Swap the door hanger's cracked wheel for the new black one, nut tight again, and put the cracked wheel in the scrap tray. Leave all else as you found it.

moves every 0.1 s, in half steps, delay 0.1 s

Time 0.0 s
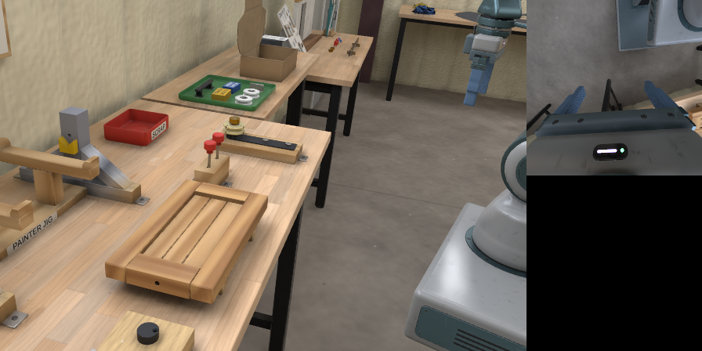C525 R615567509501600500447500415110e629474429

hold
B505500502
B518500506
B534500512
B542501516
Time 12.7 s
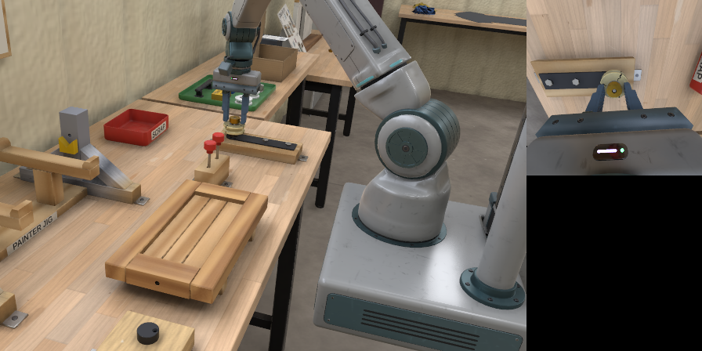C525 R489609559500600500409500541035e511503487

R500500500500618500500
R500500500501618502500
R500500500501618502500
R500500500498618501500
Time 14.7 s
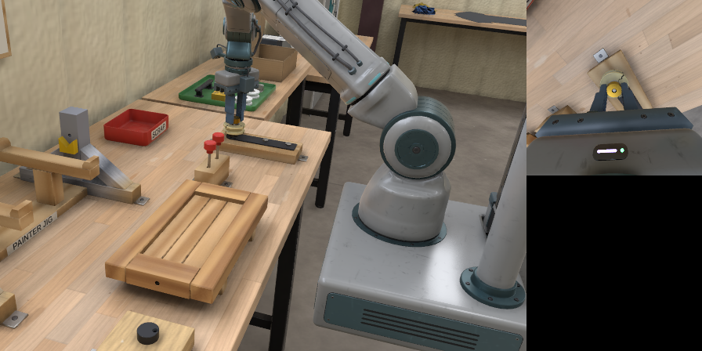C525 R489609559500600500551500586025e499511481

R500500500500382500500
R500500500502382499500
R500500500502382499500e528480515
R500500500502382499500
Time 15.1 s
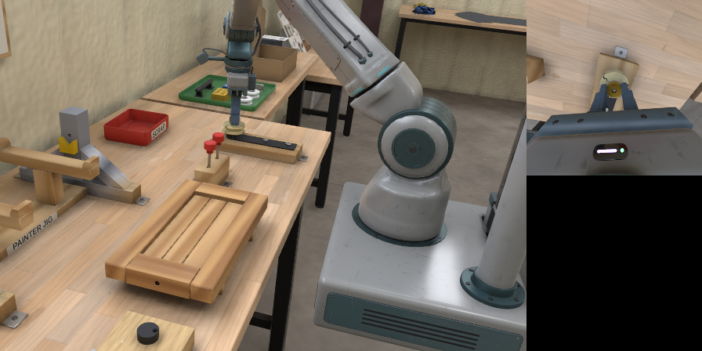C525 R489609559500600500471500596025e505506484

R500500500500380500500
R500500500500380500500
R500500500500382500500
R500500500500382500500
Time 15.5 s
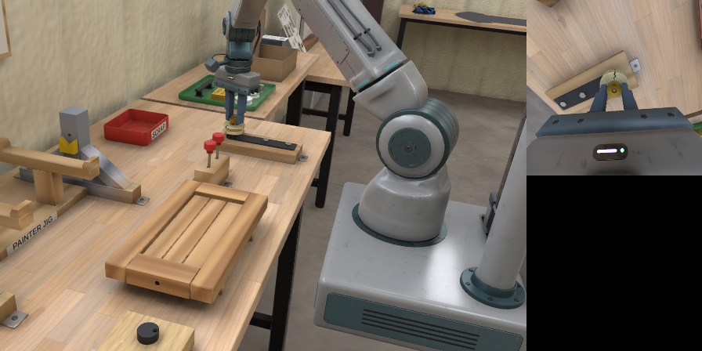C525 R489609559500600500409500542025e512502489

R500500500502382499500
R500500500502382499500
R500500500500382500500
R500500500500382500500
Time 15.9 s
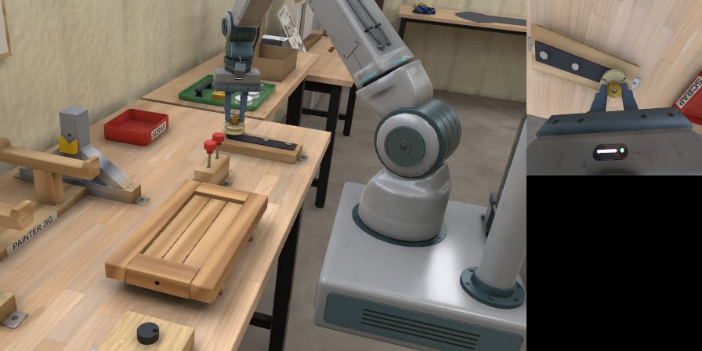C525 R489609559500600500408500461025e519500493

R500500500500382500500
R500500500500382500500
R500500500502380499500
R500500500502380499500
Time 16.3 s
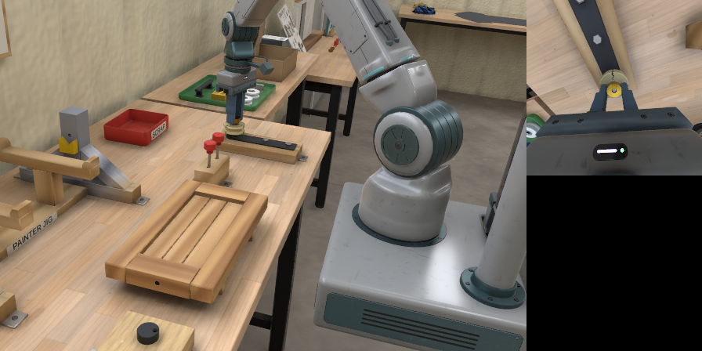C525 R489609559500600500467500405025e526498497

R500500500500382500500e526498516
R500500500502382499500
R500500500502382499500
R500500500500382500500
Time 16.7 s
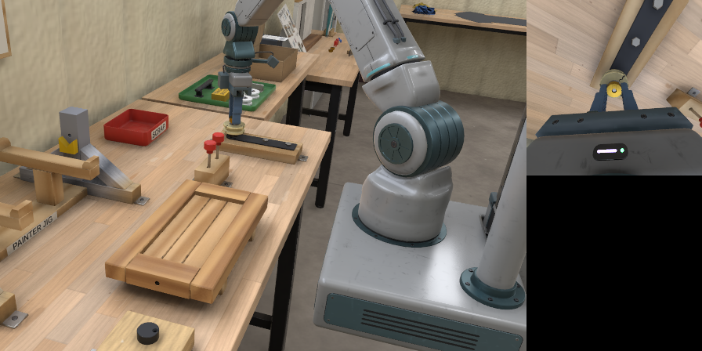C525 R489609559500600500549500413025e531498501

R500500500500382500500
R500500500500382500500
R500500500500382500500
R500500500500382500500
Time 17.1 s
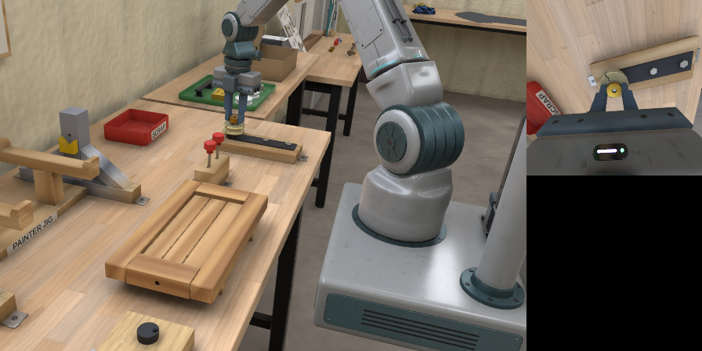C525 R489608559500600500599500488025e538498506

R500502500502380499500
R500502500502388499500
R500502500500428500500
hold
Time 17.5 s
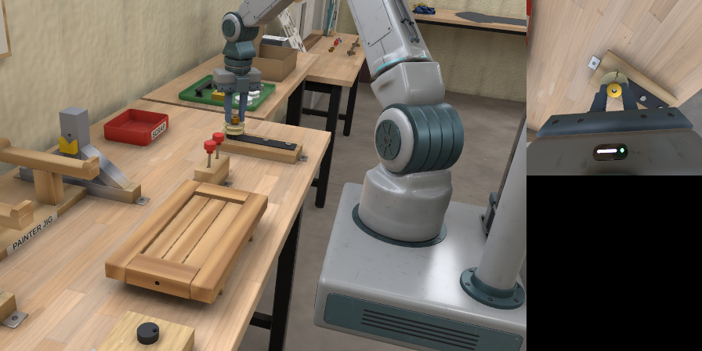C525 R489608559500600500584500554025e543500510

hold
R500502500500500500500
R500502500500500500510
hold
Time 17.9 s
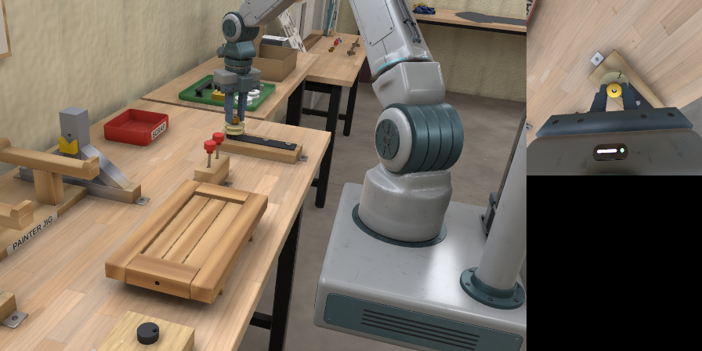C525 R489608559500600500581500558035e543500510

hold
hold
R500498500500508500500
R500498500500546500500
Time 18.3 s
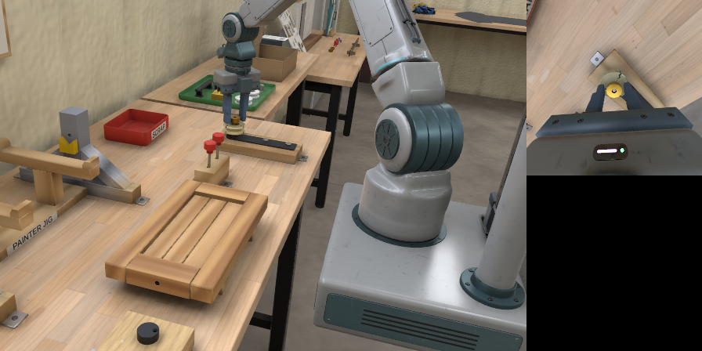C525 R489609559500600500582500557035e543500510

R500500500500588500500
R500500500500614500500
R500500500500618500500
R500498500500618500500
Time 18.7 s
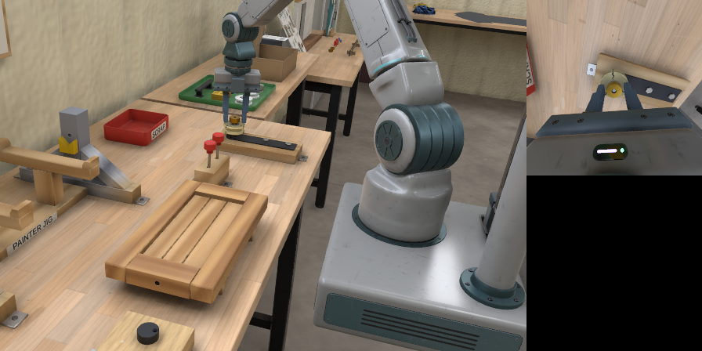C525 R489609559500600500599500490035e538498506

R500498500500618500500
R500498500500620500500
R500500500500618500500
R500500500500618500500
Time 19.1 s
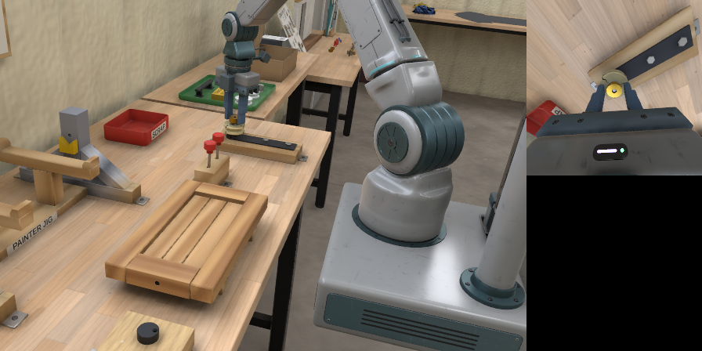C525 R489608559500600500550500413035e532498502

R500500500500618500500
R500500500500618500500
R500500500500618500500
R500500500500618500500
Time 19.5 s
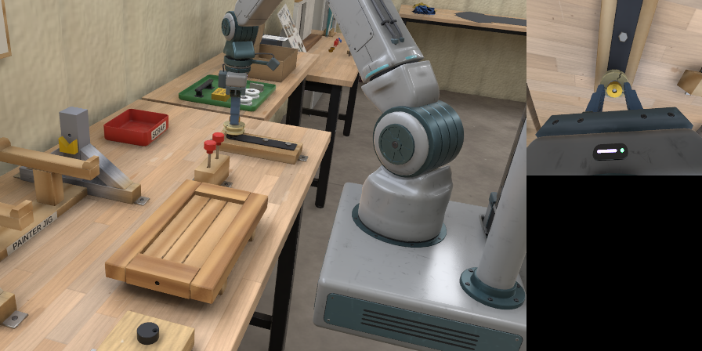C525 R489608559500600500479500402035e526498497

R500500500500618500500
R500500500501618502500
R500500500501618502500
R502500499498618501500
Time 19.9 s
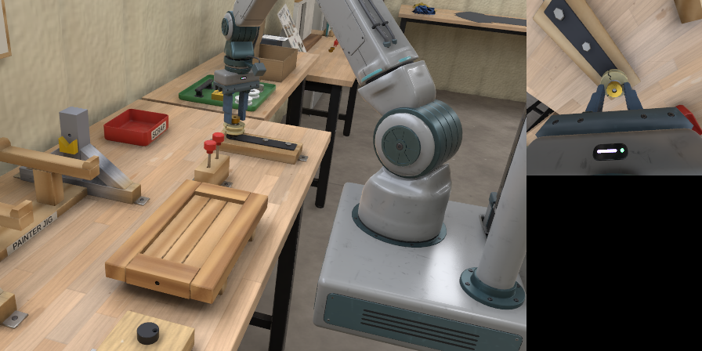C525 R489608559500600500413500450035e520499493

R500500500498618501500
R500500500500618500500
R499500498500618500500
R499500498500620500500
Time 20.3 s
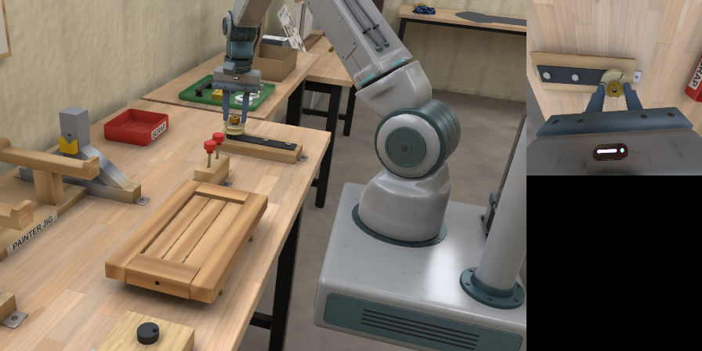C525 R489608559500600500405500531035e514502489

R500500500500620500500
R500500500500618500500
R500500500498618501500e462522478
R500500500498618501500
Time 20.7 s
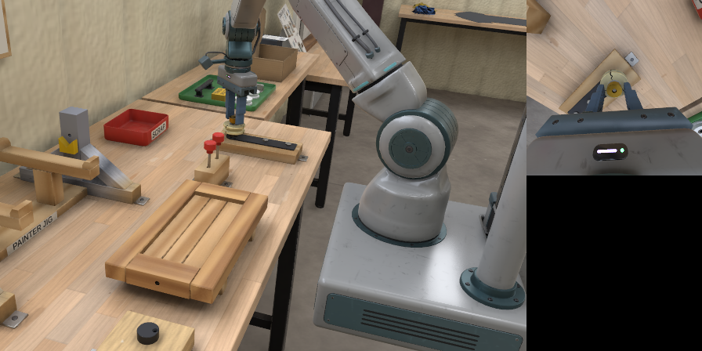C525 R489608559500600500470500595035e507505485

R500500500500618500500
R500500500500618500500
R500500500500618500500
R500502500500618500500
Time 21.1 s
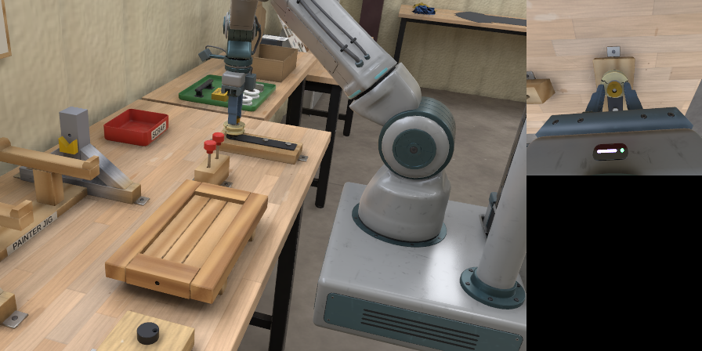C525 R489608559500600500541500591035e500511481

R500500500500610500500
R500500500500572500500
hold
R500500500500504500500
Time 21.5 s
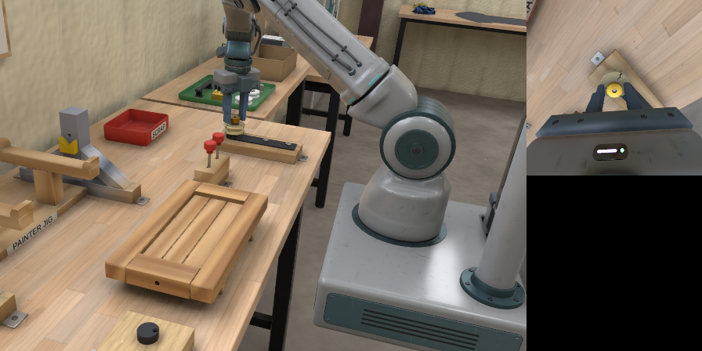C525 R489609559500600500581500558035e496514479

R500500500500500500465
hold
hold
hold
R500500500500492500500
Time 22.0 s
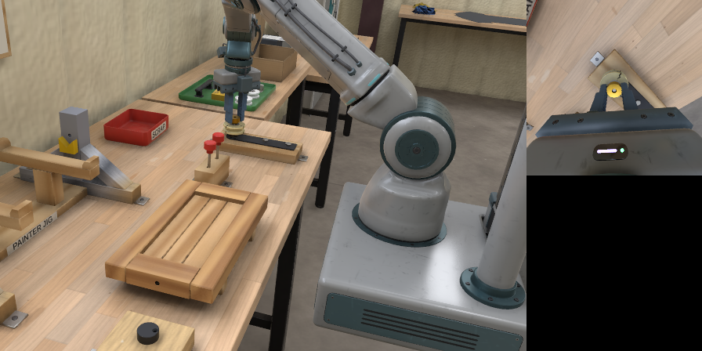C525 R489608559500600500581500558025e496514479

R500500500500454500500
R500500500500410500500
R500500500500386500500e526476513
R500500500500382500500
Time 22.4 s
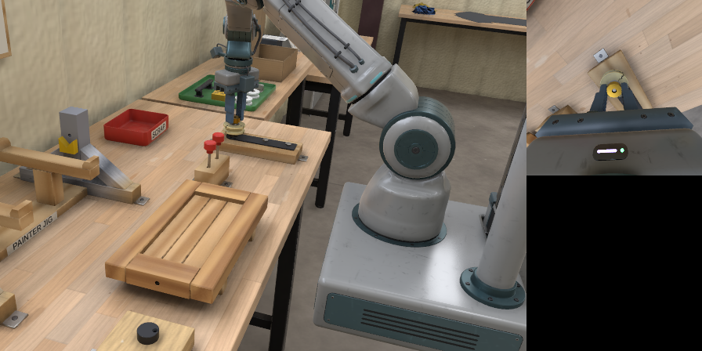C525 R489608559500600500551500586025e500511481

R500500500502382499500
R500500500502382499500
R500500500500382500500
R500500500500382500500
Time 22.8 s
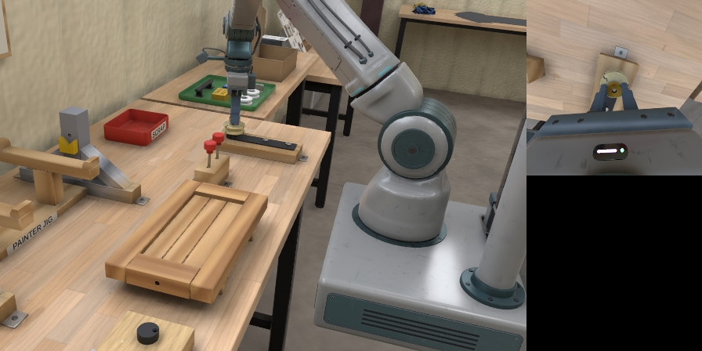C525 R489608559500600500461500592025e506506485

R500500500500380500500
R500500500500380500500
R500500500500382500500
R500500500500382500500
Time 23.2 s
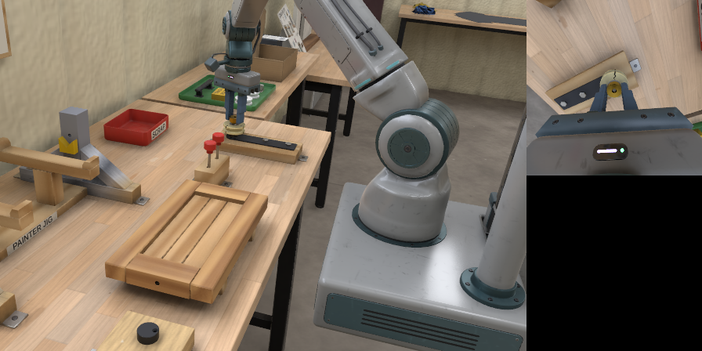C525 R489608559500600499409500542025e513502489

R500500500500382500500
R500500500501382502500
R500500500501382502500
R500500500502382499500
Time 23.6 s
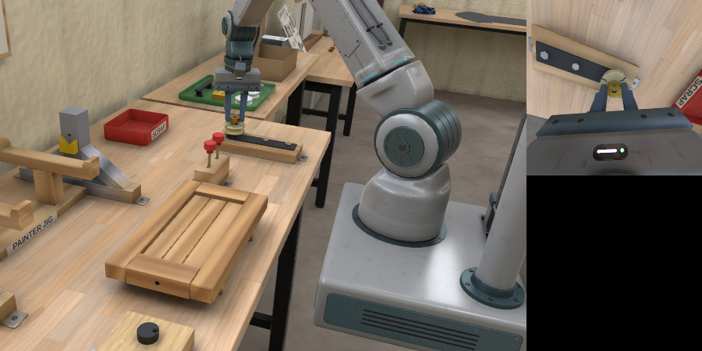C525 R489608559500600499408500461025e520499493

R500500500502382499500
R500500500500382500500
R500500500500380500500
R500500500502380499500e525496514
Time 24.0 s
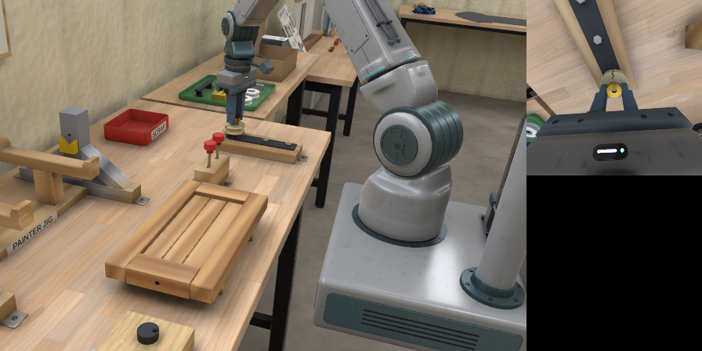C525 R489608559500600500478500402025e527498498

R500500500500382500500
R500500500500382500500
R500500500500382500500
R500500500500382500500
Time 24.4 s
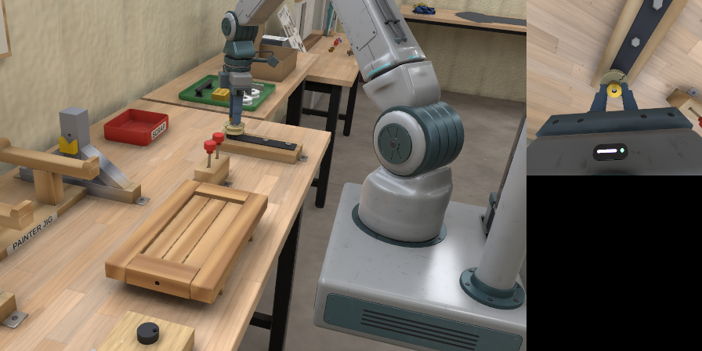C525 R489608559500600500549500413025e532498502

R500500500502382499500
R500500500500382500500
R500500500500382500500
R500500500500382500500
